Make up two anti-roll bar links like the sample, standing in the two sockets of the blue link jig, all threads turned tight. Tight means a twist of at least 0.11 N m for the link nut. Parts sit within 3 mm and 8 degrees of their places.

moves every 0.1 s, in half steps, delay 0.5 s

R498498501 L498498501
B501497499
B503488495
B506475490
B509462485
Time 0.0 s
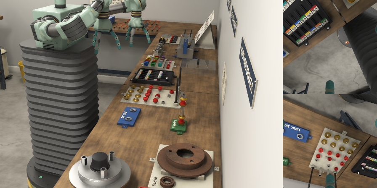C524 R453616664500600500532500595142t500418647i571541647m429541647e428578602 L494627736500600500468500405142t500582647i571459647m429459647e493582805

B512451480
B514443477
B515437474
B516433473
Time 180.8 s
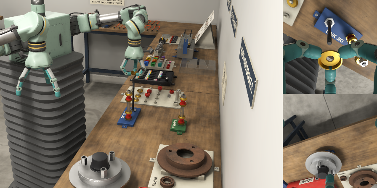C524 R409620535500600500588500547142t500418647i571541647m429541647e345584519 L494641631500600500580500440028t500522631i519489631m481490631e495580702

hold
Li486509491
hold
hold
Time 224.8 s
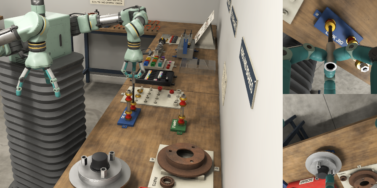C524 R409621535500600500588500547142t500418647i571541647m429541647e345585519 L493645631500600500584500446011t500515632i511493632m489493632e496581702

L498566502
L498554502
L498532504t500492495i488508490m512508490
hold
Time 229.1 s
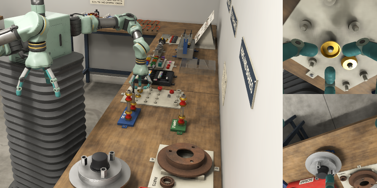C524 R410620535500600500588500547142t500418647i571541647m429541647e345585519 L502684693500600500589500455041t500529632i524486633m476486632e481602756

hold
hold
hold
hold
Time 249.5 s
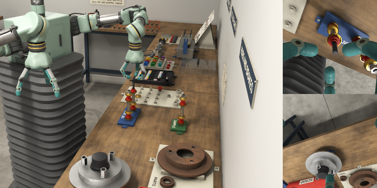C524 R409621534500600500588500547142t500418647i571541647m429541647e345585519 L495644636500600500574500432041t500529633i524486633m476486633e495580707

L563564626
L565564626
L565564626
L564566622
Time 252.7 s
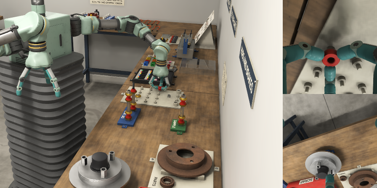C524 R410620535500600500588500547142t500418647i571541647m429541647e345585519 L531688701500600500573500431023t500521630i516491629m484491629e485603749

Lt500495499i495503499m505503499
Lt500499499i496502498m504502498
Lt500494495i489506493m511506493
Lt500488491i483510486m517510486
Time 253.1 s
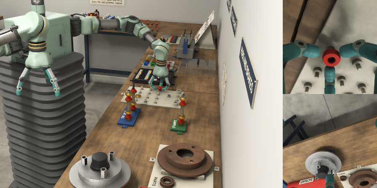C524 R410620535500600500588500547142t500418647i571541647m429541647e345585519 L531688701500600500573500431032t500524633i521488633m479488633e485603749

Lt500487491i482511485m519511485
Li483510487
Li483508488
Lm518510487
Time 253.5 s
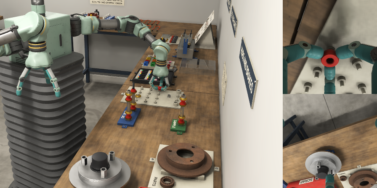C524 R410620535500600500588500547142t500418647i571541647m429541647e345585519 L531688701500600500573500431022t500519633i517491633m483490633e485603749

hold
hold
L498484500
L498466498
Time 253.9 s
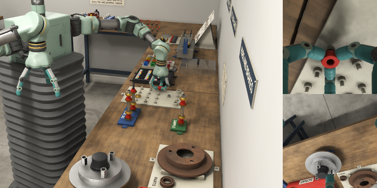C524 R410620535500600500588500547142t500418647i571541647m429541647e345585519 L531688701500600500573500431019t500517631i515493631m484491632e485603749

L494444492
L487428479e504464496
L469420446
L451416413
L438422384
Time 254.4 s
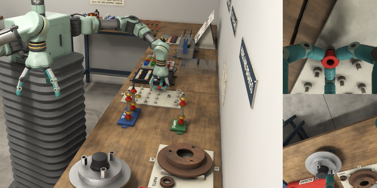C524 R410620535500600500588500547142t500418647i571541647m429541647e345585519 L531688701500600500573500431019t500517631i515492631m484491632e485603749

L433426376
L431428372i484508489m518511486
L431430374
L429430374e529458407
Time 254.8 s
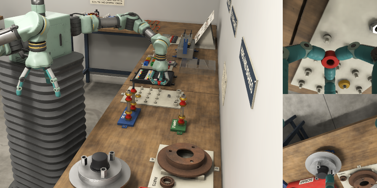C524 R410620535500600500588500547142t500418647i571541647m429541647e345584519 L530679699500600500573500431019t500517631i515492631m484491632e485598750

L431430376e525456399
L431430376e522458389
L431430376
L434434380
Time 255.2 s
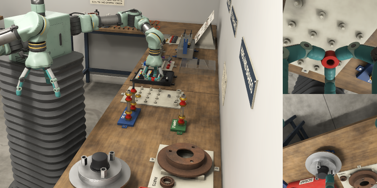C524 R410621535500600500588500547142t500418647i571541647m429541647e345584519 L519664677500600500573500431019t500517631i515492631m484491632e490592741

L440440393
L453452415
L465464440
L480480469
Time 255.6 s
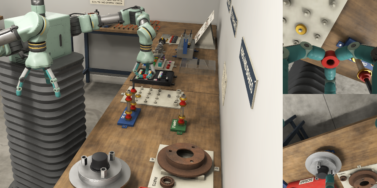C524 R410621535500600500588500547142t500418647i571541647m429541647e345585519 L507653655500600500573500431019t500517631i515492631m484491632e494585724

hold
hold
hold
hold
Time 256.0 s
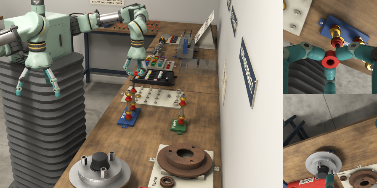C524 R410621535500600500588500547142t500418647i571541647m429541647e345585519 L497643637500600500573500431019t500517631i515492631m484491632e495579706

hold
hold
L500498504
hold
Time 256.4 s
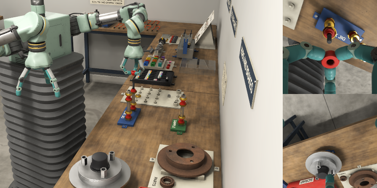C524 R409621535500600500588500547142t500418647i571541647m429541647e345585519 L493640631500600500573500431019t500517631i515492631m484491632e495577702

L500498506
hold
L500498504
Li484507490m518511485
hold
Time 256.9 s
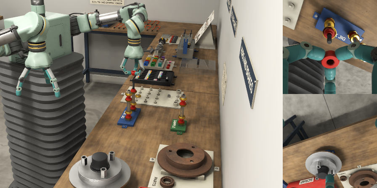C524 R409621535500600500588500547142t500418647i571541647m429541647e345585519 L493640631500600500573500431019t500517631i515492631m484491632e495577702

L498506504
L498520504
L498534504
L500542504
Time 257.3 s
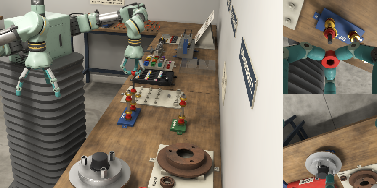C524 R409621535500600500588500547142t500418647i571541647m429541647e345585519 L494640631500600500573500431019t500517631i515492631m484491632e495577702

L500540504
L500532504
L498530502
L498534502
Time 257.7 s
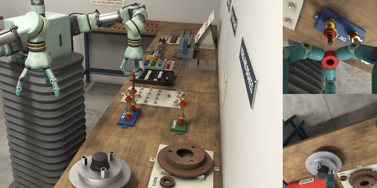C524 R409621535500600500588500547142t500418647i571541647m429541647e345585519 L493642631500600500573500431019t500517631i515492631m484491631e495578702

L498540502
L500544504
L500536504
L500522504
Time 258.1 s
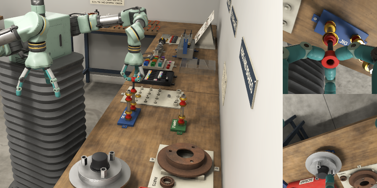C524 R409621535500600500588500547142t500418647i571541647m429541647e345585519 L494648632500600500573500431019t500517631i515492631m484491631e496583702

hold
hold
hold
Lt500494497i491504496m510506494
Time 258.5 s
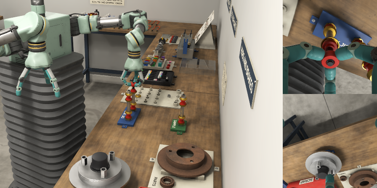C524 R409621535500600500588500547142t500418647i571541647m429541647e345585519 L494655631500600500573500431019t500517631i515492631m484491631e496587702

Lt500501500i499500500m501500500
Lt500502500i501500500m499500500
Lt500502499i502499499m498499499
L498496502t500503499i503498499m498499499
Lt500507500i507496500m494496500
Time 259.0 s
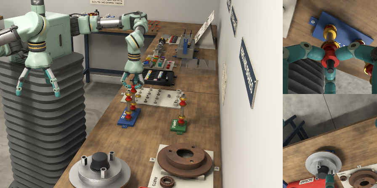C524 R409621535500600500588500547142t500418647i571541647m429541647e345585519 L494658632500600500573500431019t500517631i515492631m484491631e497589702

Lt500508501i507495501m493495501
Lm495496501
hold
L500498504
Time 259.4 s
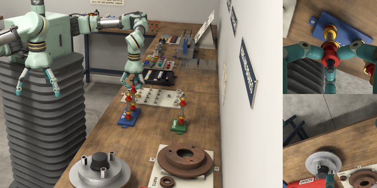C524 R409621535500600500588500547142t500418647i571541647m429541647e345585519 L494658632500600500573500431025t500520631i517491632m481490632e497589702

Li501500500
L500496504
L498492504
L498486504500498500500
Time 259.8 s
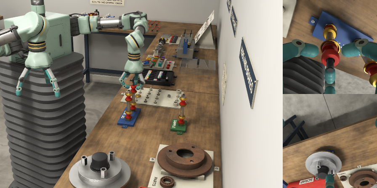C524 R409621535500600500588500547142t500418647i571541647m429541647e345585519 L494658631500600500573500431041t500528632i524486632m475486633e497589701

L500466508500490500500
L501438514500478500500
L504430538500464500500
L506450574500452500500
L510494605500446500500
L513536621500448500500
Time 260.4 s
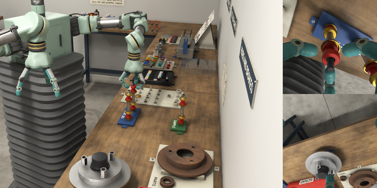C524 R409621535500600500588500547142t500418647i571541647m429541647e345585519 L493657632500600500573500431042t500529632i525486632m475486633e497588702

L513568623500452502500
L514584619500454502500
L512590615500454500500
L512592611502454500500
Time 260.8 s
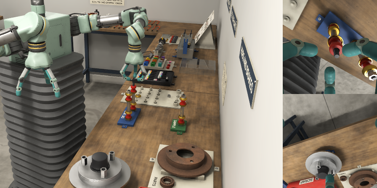C524 R409621534500600500588500547142t500418647i571541647m429541647e345585519 L494648637500600500584500446042t500529632i525486632m475486633e496583708

L509592601502458500500
L508594583500464500500
L505586558500474500500
L502570534
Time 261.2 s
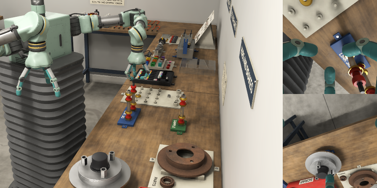C524 R410620535500600500588500547142t500418647i571541647m429541647e345585519 L497657657500600500597500474042t500529632i525486632m475486633e494590728

L501546514
hold
L498506500
hold
